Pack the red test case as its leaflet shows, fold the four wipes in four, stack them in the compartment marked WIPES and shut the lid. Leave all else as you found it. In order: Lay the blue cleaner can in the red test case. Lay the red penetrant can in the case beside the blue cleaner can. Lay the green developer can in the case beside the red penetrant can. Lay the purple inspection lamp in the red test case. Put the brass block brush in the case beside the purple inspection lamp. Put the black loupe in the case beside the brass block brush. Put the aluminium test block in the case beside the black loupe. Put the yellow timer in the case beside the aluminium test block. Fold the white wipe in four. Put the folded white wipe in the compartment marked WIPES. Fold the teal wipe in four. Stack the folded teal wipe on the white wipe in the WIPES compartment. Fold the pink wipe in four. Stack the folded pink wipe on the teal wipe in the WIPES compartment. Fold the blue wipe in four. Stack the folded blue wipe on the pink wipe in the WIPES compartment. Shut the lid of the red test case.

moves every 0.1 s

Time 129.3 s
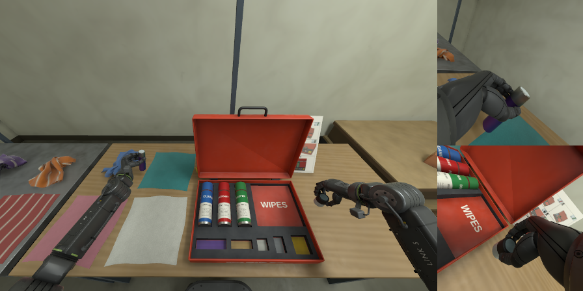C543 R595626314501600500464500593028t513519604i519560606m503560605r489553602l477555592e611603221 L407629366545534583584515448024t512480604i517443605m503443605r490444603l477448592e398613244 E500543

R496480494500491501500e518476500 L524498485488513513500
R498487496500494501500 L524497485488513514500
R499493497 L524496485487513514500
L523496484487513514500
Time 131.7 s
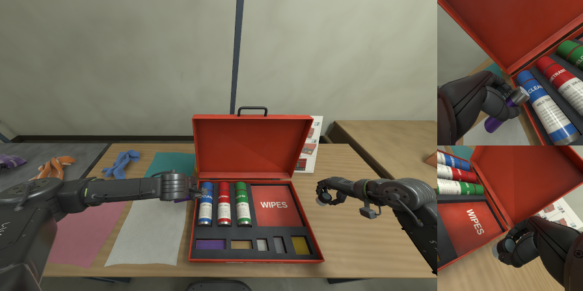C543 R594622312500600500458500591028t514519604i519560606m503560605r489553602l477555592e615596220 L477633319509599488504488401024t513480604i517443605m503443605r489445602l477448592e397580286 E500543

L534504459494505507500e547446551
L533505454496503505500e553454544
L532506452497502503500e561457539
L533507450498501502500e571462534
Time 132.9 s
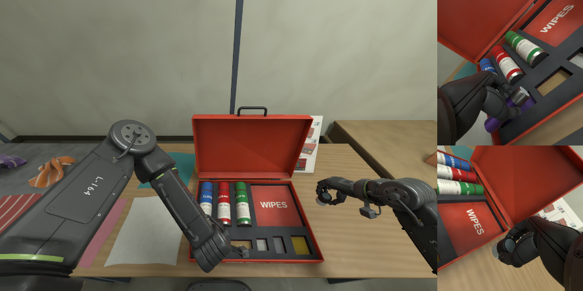C543 R594622312500600500458500591028t514519604i519560606m503560605r489553602l477555592e615596221 L498644285500598481500481402024t513480604i517443605m503443605r489445602l477448592e447558309 E500543

L499500498
R499499499
hold
L499500499500500501500
L499503499500501502500
L499506499500502503500
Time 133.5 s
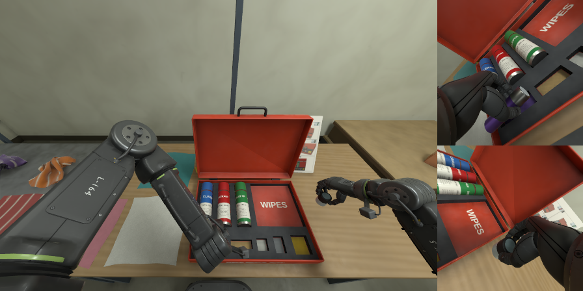C543 R594622312500600500458500591028t514519604i519560606m503560605r489553602l477555592e615596221 L498644285499598481500481402024t513480604i517443605m503443605r489445602l477448592e448558309 E500543

L499509499500503504500t499478493i501513496
L499511499500504505500
L499512499500504505500
L498512499500503504500t500478493i499512497m500507497
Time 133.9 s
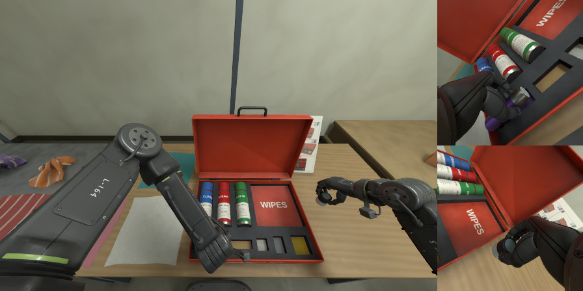C543 R594622312500600500458500591028t514519604i519560606m503560605r489553602l477555592e615596221 L498648285493598481497481402024t512480604i519444605m503443605r489444602l477448592e451560309 E500543

L498512499
L499510498e506505499
L499508499
Rt501521494i498485496m501492497 L499505499
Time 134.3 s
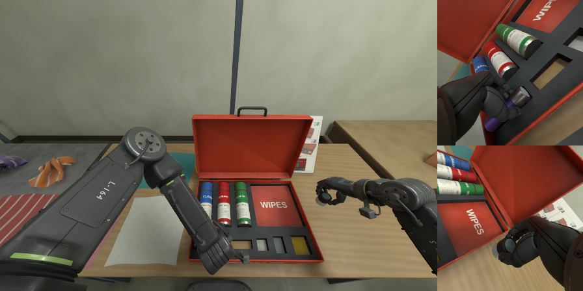C543 R594622312500600500458500591028t514519604i519560606m503560605r489553602l477555592e615596221 L498651284491598481496481402024t512480604i518443606m503443605r489444602l477448592e452562309 E500543

hold
hold
L499500500500500501500
hold
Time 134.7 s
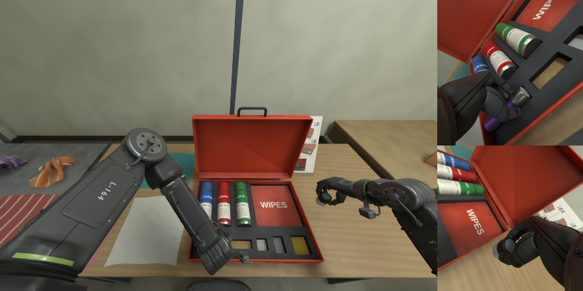C543 R594623312500600500458500591028t513518604i517560606m504560605r489553602l477555592e615596221 L498653284491598481496481402024t512480604i518444606m503443605r489444602l477448592e453563309 E500543

hold
L499500499t502478493r500503499
hold
Lt501483496i500509498m500505499r500502499
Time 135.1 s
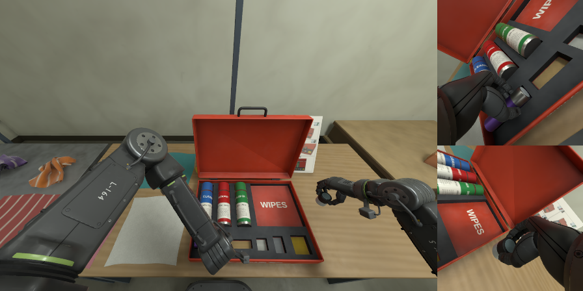C543 R594623312500600500458500591028t513518604i517560606m504560605r489553602l477555592e615596221 L498653285490598481496481402024t512481604i518444606m503443605r489444602l477448592e453563309 E500543

Lt500494499i500503499m500502499r500501500
Lt499500500i500499500m500499500r500499500l500499500
Lt500501500m500499500r500498500l500498500
Lt500501500i500498500m500498500r500497500l500497500
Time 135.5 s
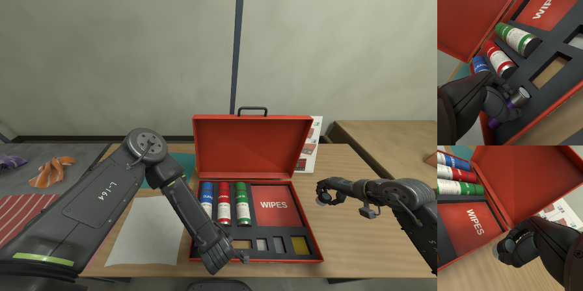C543 R594623312500600500458500591028t513518604i517560606m504560605r489553602l477555592e615596221 L498653284490598481496481402028t511483605i518443605m503442605r489443602l477447592e453563309 E500543

Lt500502500i500497500m500497500r500497500l500497500
Lt500505500i500492500m500494500r500494500l500493500
Lt501504500i500490500m500494500r500494500l500489500
Lt501502500i499489500m500494500l500490500
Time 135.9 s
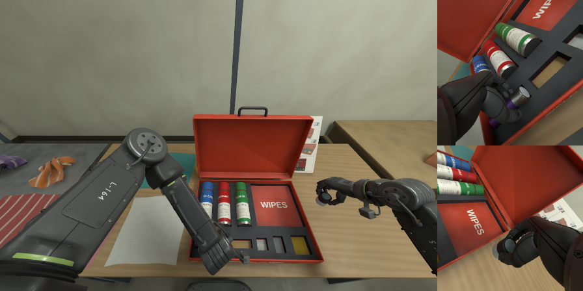C543 R594623312500600500458500591028t513518604i517560606m504560605r489553602l477555592e615597221 L498652284490598481496481402035t512487605i518441605m503438605r489437602l477439592e453563309 E500543

L499501500t501500500i499490500
Li500490501m500497500
Lt500499500
Li500490501m501498501
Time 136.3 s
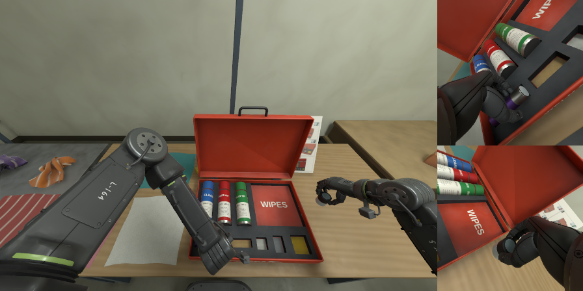C543 R594623312500600500458500591028t513518604i517560606m504560605r489553602l477555592e615597221 L498652285490598481496481402038t512487605i517438604m503435605r489435602l477433592e453563309 E500543

Li500490501
Li500490501m500500501
Rt500521494i500486496 Li500490501m500501500
hold
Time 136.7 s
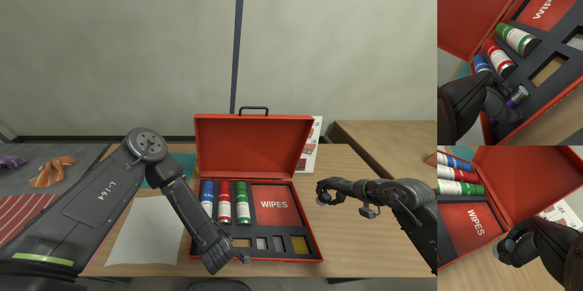C543 R594623312500600500458500591028t513518604i517560606m504560605r489553602l477555592e615597221 L498652285490598482496481402038t512486605i517436605m503434605r489435602l477433592e453562309 E500543

Li501490501
Lm500501500
hold
hold
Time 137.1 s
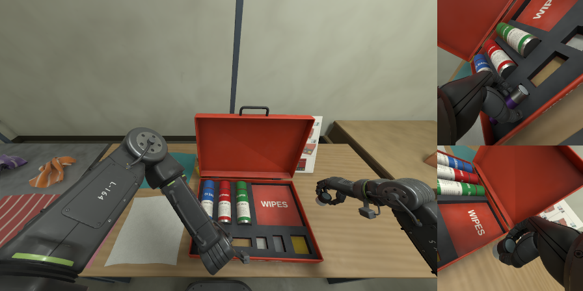C543 R594623312500600500458500591028t512518604i518559605m504560605r489553602l477555592e615597221 L498652285491598482496481402039t512486605i518435605m503434605r489435602l477433592e453562309 E500543

Lm500502500
hold
hold
Lm500503499
